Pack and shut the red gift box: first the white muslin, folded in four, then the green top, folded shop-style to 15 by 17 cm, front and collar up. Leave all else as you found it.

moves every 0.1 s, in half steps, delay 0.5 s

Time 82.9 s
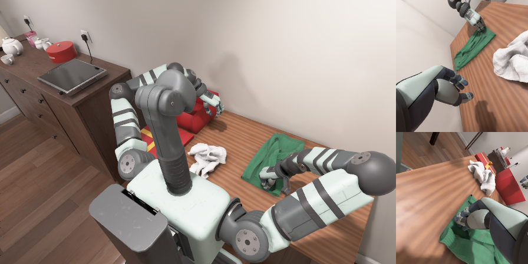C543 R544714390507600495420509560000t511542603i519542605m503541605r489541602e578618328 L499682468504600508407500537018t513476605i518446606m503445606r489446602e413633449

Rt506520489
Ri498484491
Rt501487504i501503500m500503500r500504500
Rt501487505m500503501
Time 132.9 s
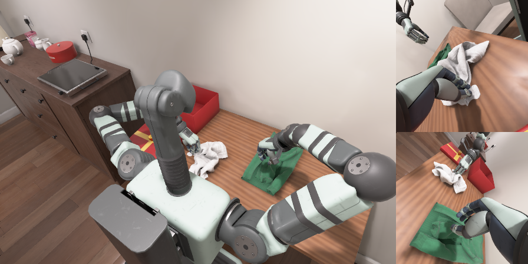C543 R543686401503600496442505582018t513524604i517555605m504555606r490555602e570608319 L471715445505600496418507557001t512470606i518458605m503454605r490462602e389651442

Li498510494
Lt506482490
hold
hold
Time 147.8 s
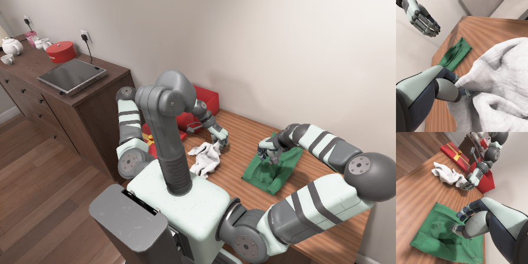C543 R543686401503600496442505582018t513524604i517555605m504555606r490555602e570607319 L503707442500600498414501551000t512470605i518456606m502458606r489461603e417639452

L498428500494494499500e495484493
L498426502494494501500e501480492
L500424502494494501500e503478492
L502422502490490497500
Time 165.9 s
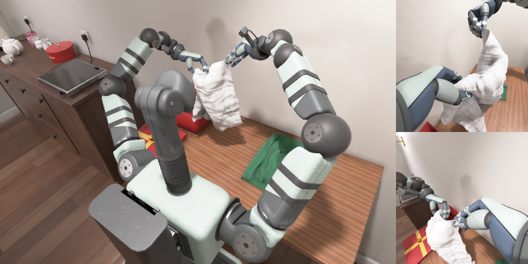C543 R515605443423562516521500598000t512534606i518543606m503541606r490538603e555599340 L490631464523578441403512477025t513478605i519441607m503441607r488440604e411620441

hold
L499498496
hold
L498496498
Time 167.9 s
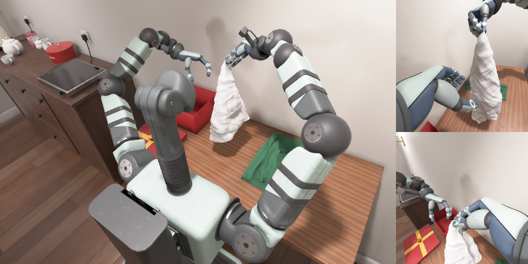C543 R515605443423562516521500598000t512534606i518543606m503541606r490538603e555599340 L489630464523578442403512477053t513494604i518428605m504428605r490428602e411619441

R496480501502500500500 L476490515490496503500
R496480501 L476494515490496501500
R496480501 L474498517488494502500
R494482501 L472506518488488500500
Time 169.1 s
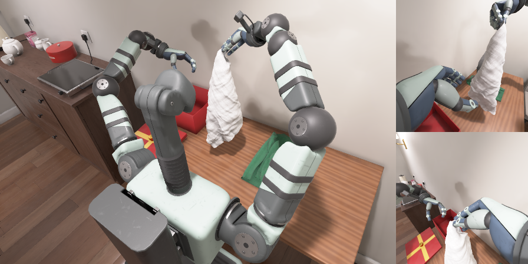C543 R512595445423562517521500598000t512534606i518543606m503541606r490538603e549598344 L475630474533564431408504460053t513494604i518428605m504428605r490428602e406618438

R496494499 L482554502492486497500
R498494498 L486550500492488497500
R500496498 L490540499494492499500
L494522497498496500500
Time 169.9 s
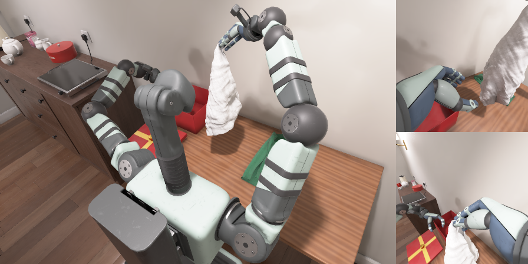C543 R510592447423562517521500598000t512534606i518543606m503541606r490538603e546597347 L466654478552551431420500440053t513494604i518428605m504428605r490428602e386643438

hold
hold
hold
hold
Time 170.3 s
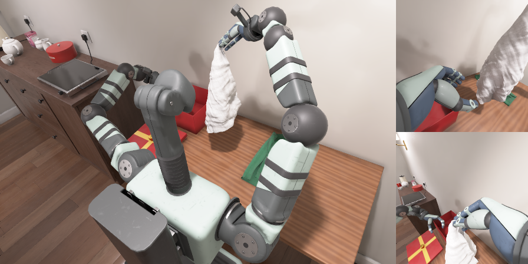C543 R511592447423562517521500598000t512534606i518543606m503541606r490538603e546597347 L465656478553550432421500438053t513494604i518428605m504428605r490428602e385646437

hold
R499498496
hold
hold
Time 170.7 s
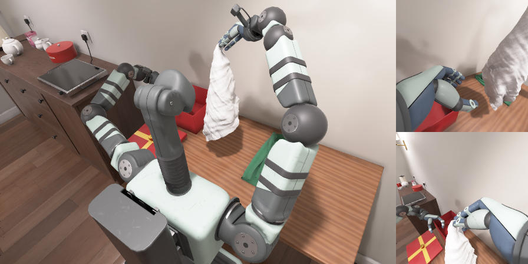C543 R511592447423562517521500598000t512534606i518543606m503541606r490538603e546597347 L465656478553550432421500438053t513494604i518428605m504428605r490428602e385646437

hold
hold
hold
hold
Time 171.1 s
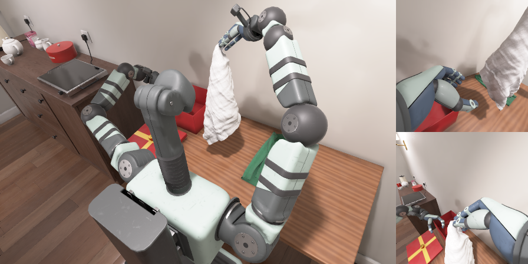C543 R510592447423562517521500598000t512534606i518543606m503541606r490538603e546597347 L465656478553550432421500438053t513494604i518428605m504428605r490428602e385646437

hold
hold
hold
hold
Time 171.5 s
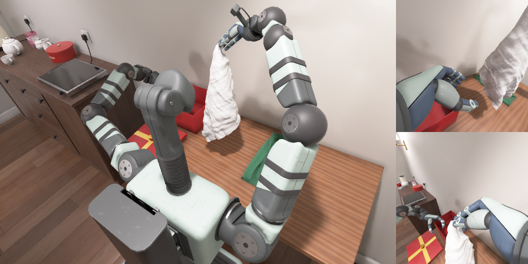C543 R510592447423562517521500598000t512534606i518543606m503541606r490538603e546597347 L465656478553550432421500438053t513494604i518428605m504428605r490428602e385646437

hold
hold
hold
hold
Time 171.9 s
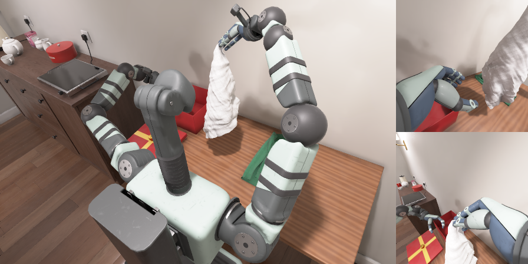C543 R510592447423562517521500598000t512534606i518543606m503541606r490538603e546597347 L465656478553550432421500438053t513494604i518428605m504428605r490428602e385646437

hold
hold
hold
hold
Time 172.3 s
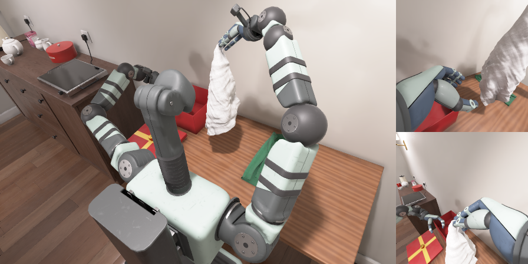C543 R510592447423562517521500598000t512534606i518543606m503541606r490538603e546597347 L465656478553550432421500438053t513494604i518428605m504428605r490428602e385646437

hold
hold
hold
hold
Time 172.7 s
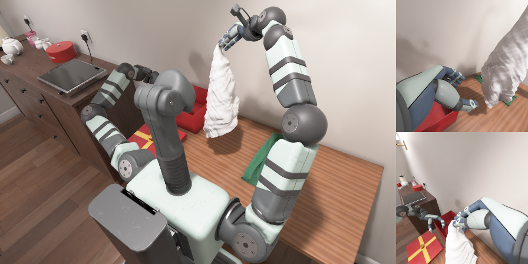C543 R510592447423562517521500598000t512534606i518543606m503541606r490538603e546597347 L465656478553550432421500438053t513494604i518428605m504428605r490428602e385646437

hold
hold
hold
hold
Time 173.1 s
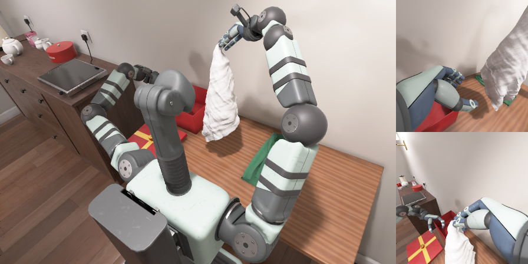C543 R510592447423562517521500598000t512534606i518543606m503541606r490538603e546597347 L465656478553550432421500438053t513494604i518428605m504428605r490428602e385646437

hold
hold
hold
hold
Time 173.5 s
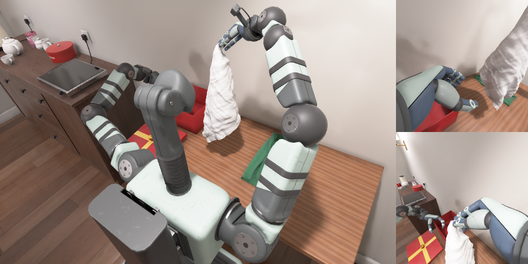C543 R510592447423562517521500598000t512534606i518543606m503541606r490538603e546597347 L465656478553550432421500438053t513494604i518428605m504428605r490428602e385646437

hold
hold
hold
hold
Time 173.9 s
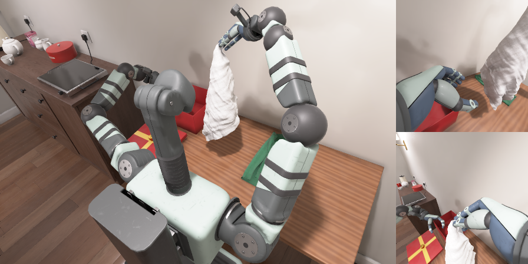C543 R510592447423562517521500598000t512534606i518543606m503541606r490538603e546597347 L465656478553550432421500438053t513494604i518428605m504428605r490428602e385646437

hold
hold
hold
hold
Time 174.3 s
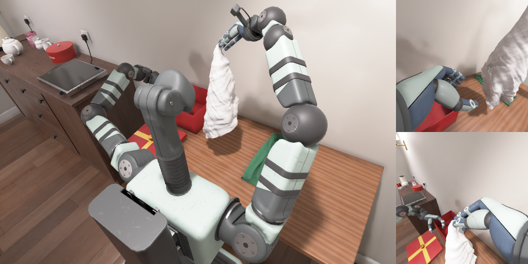C543 R510592447423562517521500598000t512534606i518543606m503541606r490538603e546597347 L465656478553550432421500438053t513494604i518428605m504428605r490428602e385646437

hold
hold
hold
hold
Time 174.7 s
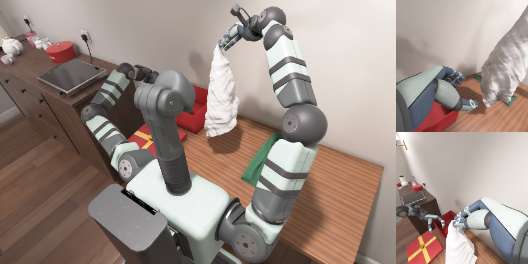C543 R510592447423562517521500598000t512534606i518543606m503541606r490538603e546597347 L465656478553550432421500438053t513494604i518428605m504428605r490428602e385646437

hold
hold
hold
hold
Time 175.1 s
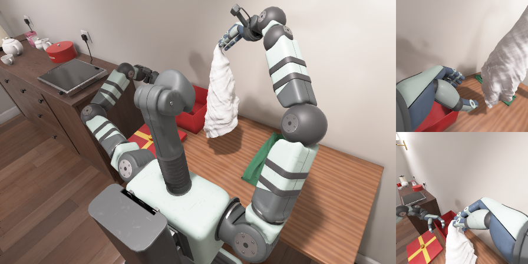C543 R510592447423562517521500598000t512534606i518543606m503541606r490538603e546597347 L465656478553550432421500438053t513494604i518428605m504428605r490428602e385646437

hold
hold
hold
hold
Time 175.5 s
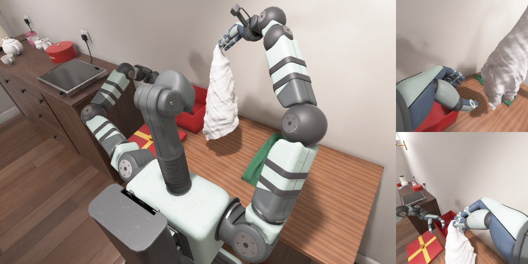C543 R510592447423562517521500598000t512534606i518543606m503541606r490538603e546597347 L465656478553550432421500438053t513494604i518428605m504428605r490428602e385646437

hold
hold
R499500496502496498500
R499500494503494496500
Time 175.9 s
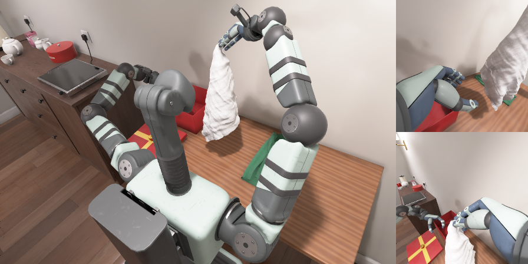C543 R510592447423562517521500598000t512534606i518543606m503541606r490538603e546597347 L465656478553550432421500438053t513494604i518428605m504428605r490428602e385646437

R499500494503494496500
R499500492505494495500
R499500492505492495500
R499500492505492493500t505537481
R499502494505492493500
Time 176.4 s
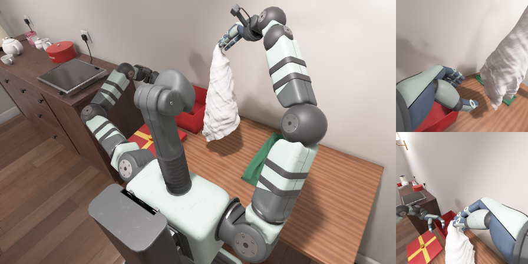C543 R510592447423562516520499598000t512534606i518543606m503541606r490538603e546597347 L465656478553550432421500438053t513494604i518428605m504428605r490428602e385646437

R497500494507492493500
R499500494507490493500
R499500492507490493500
R499502492507490493500
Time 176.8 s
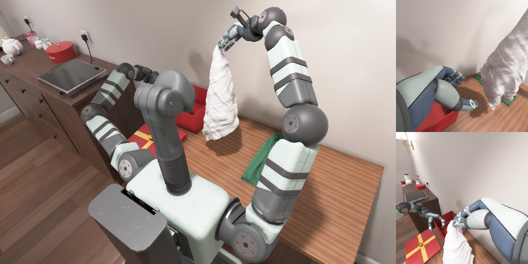C543 R510592446425564514515495599000t512534606i518544606m503541606r490538603e547598347 L465656478553550432421500438053t513494604i518428605m504428605r490428602e385646437

R499502492507490493500
R497502492507488491500
R497502492507488491500
R497502492507488491500
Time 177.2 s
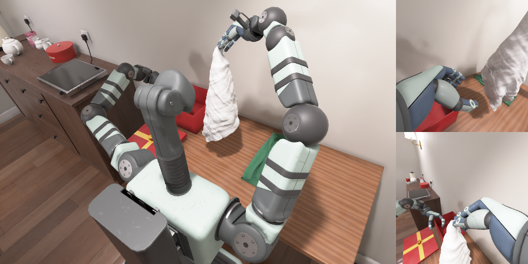C543 R510593445427568512508490599000t513534606i518544606m503541606r490538603e547598348 L465656478553550432421500438053t513494604i518428605m504428605r490428602e385646437

R499500492509488491500
R497500490509486491500
R497502490509486491500
R497502490509486489500
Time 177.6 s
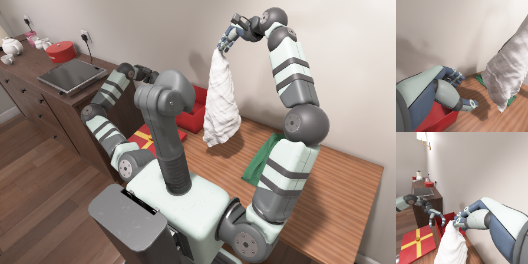C543 R509594445430571511500485599000t512534606i518544606m503541606r490538603e547598348 L465656478553550432421500438053t513494604i518428605m504428605r490428602e385646437

R497502492509486489500
R497502492509486491500
R497502490509486491500
R497502490511486489500
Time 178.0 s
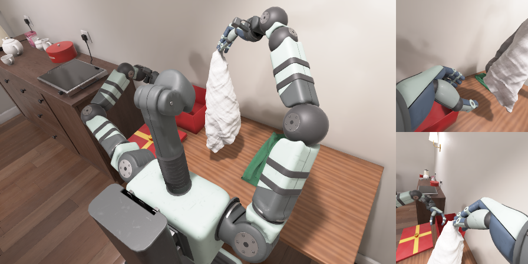C543 R509594444434575509490480597000t512535606i518544606m503541606r490538603e548599349 L465656478553550432421500438053t513494604i518428605m504428605r490428602e385646437

R497502490511486489500
R497502490509484489500
R499502492509484491500
R499502492511484495500
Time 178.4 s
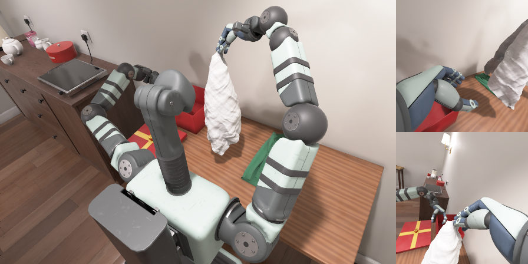C543 R508595442440580507477474594000t512535606i518544606m503541606r490538603e548600350 L465656478553550432421500438053t513494604i518428605m504428605r490428602e385646437

R499502490514484496500m501490494
R499502490514484498500
R499502490512482500500
R499502490512482500500
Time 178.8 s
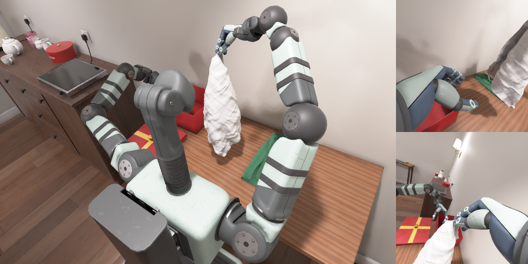C543 R508596441446584506464470588000t512535606i518544606m503540606r490538603e548600351 L465656478553550432421500438053t513494604i518428605m504428605r490428602e385646437

R499504492512482498500
R497504492512484498500
R497502490512484498500
R499502490512484498500
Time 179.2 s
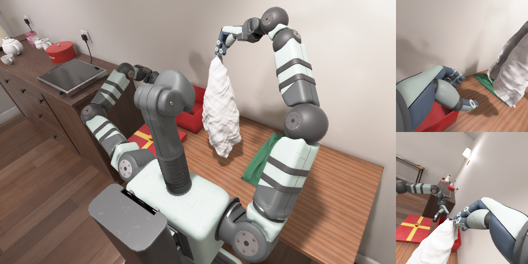C543 R508597440448585508454464581000t512536606i518544606m504540606r490538603e550602352 L465656478553550432421500438053t513494604i518428605m504428605r490428602e385646437

R501502492512484500500
R499502492512482500500
R499502492512484498500
R499504492512484498500
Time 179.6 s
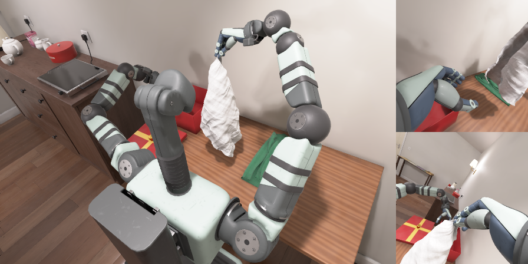C543 R507598439448585509442457570000t512536606i518544606m504540606r490538603e552604354 L465656478553550432421500438053t513494604i518428605m504428605r490428602e385646437

R497502490510484499500
R499502490510486499500
R499502492512486498500
R499502492512486500500
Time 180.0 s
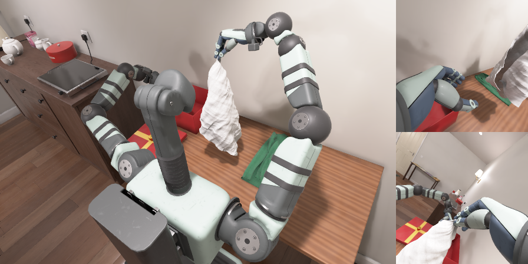C543 R507598438447584510434451558000t512536605i518544606m504540606r490538603e554607357 L465656478553550432421500438053t513494604i518428605m504428605r490428602e385646437

R499502492510486501500
R499502492508488499500
R499502492508488499500
R499502492510488499500
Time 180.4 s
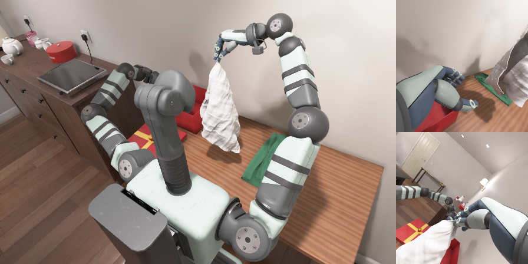C543 R506599437446584511428448546000t512536605i518544606m504540606r490538603e555610360 L465656478553550432421500438053t513494604i518428605m504428605r490428602e385646437

R499502492508488499500
R499502494508488499500
R499500494508490499500
R499500492508490499500
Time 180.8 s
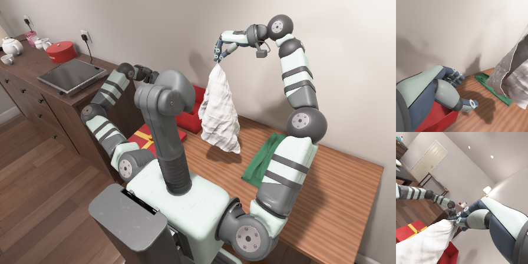C543 R506599436445583512424445535000t512536605i518544606m504540606r490538603e555613363 L465656478553550432421500438053t513494604i518428605m504428605r490428602e385646437

R499502492506490499500
R499502494506492499500
R499500494506492501500
R499500492506492499500
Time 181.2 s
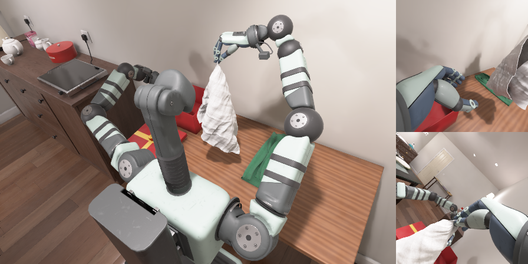C543 R506600436445583512421444525000t512536605i518543606m504540606r490538603e554615366 L465656478553550432421500438053t513494604i518428605m504428605r490428602e385646437

R501500494504494499500
hold
hold
R499500496502500500500
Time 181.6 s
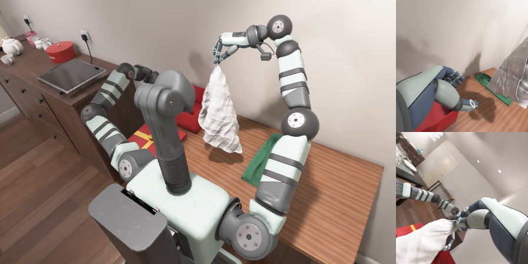C543 R506600435445582513419443515000t512536605i518543606m504540606r490538603e553617368 L465656478553550432421500438053t513494604i518428605m504428605r490428602e385646437

hold
hold
hold
hold
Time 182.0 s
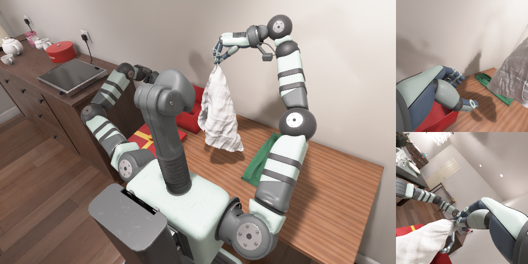C543 R506601435444582513419443510000t512537605i518543606m504540606r490538603e552618370 L465656478553550432421500438053t513494604i518428605m504428605r490428602e385646437

hold
hold
hold
hold
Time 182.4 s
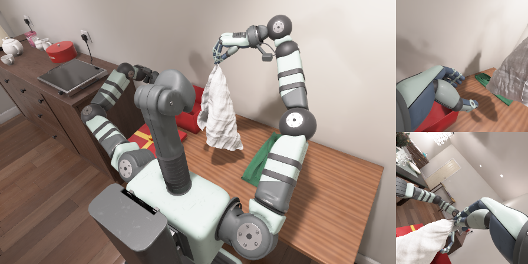C543 R506601435444582513418443509000t511537605i518542606m504541606r490538603e552618370 L465656478553550432421500438053t513494604i518428605m504428605r490428602e385646437

hold
hold
hold
hold
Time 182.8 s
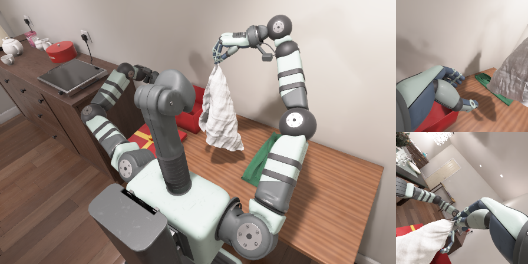C543 R506601435444582513418443509000t511538605i518542605m504542606r490538603e552618370 L465656478553550432421500438053t513494604i518428605m504428605r490428602e385646437

hold
hold
hold
hold
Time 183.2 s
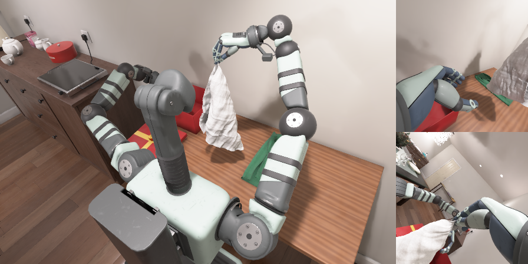C543 R506601435444582513418443509000t511538605i518542605m504542606r490538603e552618370 L465656478553550432421500438053t513494604i518428605m504428605r490428602e385646437

hold
hold
hold
hold
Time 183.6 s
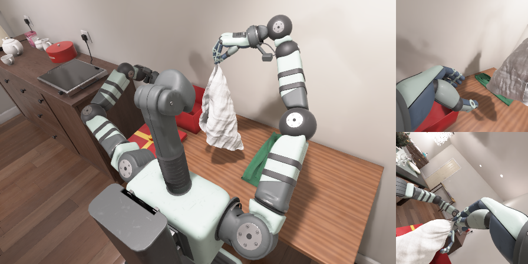C543 R506601435444582513419443509000t511538605i518542605m504542607r490538603e552618370 L465656478553550432421500438053t513494604i518428605m504428605r490428602e385646437

hold
hold
hold
hold
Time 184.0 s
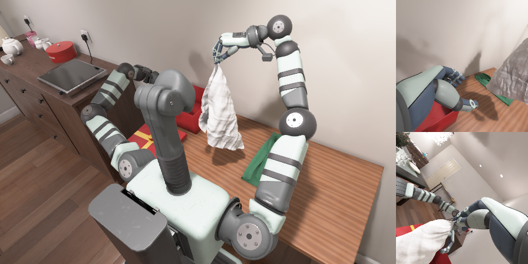C543 R506601435444582513419443509000t511538605i518542605m504542607r490538603e552618370 L465656478553550432421500438053t513494604i518428605m504428605r490428602e385646437

hold
hold
hold
hold
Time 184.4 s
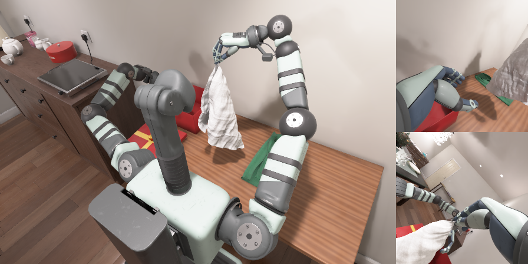C543 R506601435444582513419443509000t511538605i518542605m504542606r490538603e552618370 L465656478553550432421500438053t513494604i518428605m504428605r490428602e385646437

hold
hold
hold
hold
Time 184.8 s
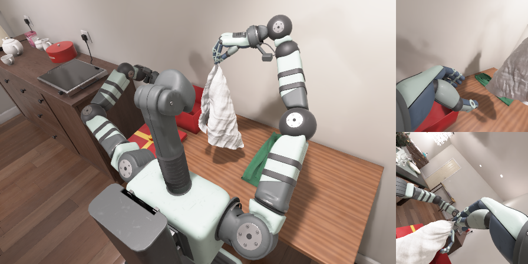C543 R506601435444582513418443509000t511538605i518542605m504542607r490538603e552618370 L465656478553550432421500438053t513494604i518428605m504428605r490428602e385646437

hold
hold
hold
hold
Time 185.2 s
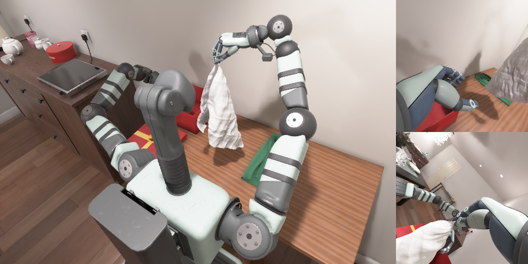C543 R506601435444582513418443509000t511538605i518542605m504542607r490538603e552618370 L465656478553550432421500438053t513494604i518428605m504428605r490428602e385646437

hold
hold
hold
hold
